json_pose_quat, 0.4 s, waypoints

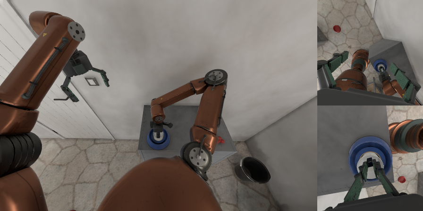R 329 -299 71, 0 0 -100, -74 67 0, 19. L 576 -92 469, 0 0 -100, 0 -100 0, 138. Camera 72 -55 826, 47 -45 -76, -69 -72 0
{"right": {"position": [0.329, -0.299, 0.071], "rotation": [0.002, 0.404, -0.915, 0.000], "gripper": 0.019}, "left": {"position": [0.576, -0.092, 0.469], "rotation": [0.000, -1.000, -0.001, 0.000], "gripper": 0.138}}

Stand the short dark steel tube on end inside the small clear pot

{"right": {"position": [0.329, -0.298, 0.068], "rotation": [0.001, 0.404, -0.915, 0.000], "gripper": 0.000}}
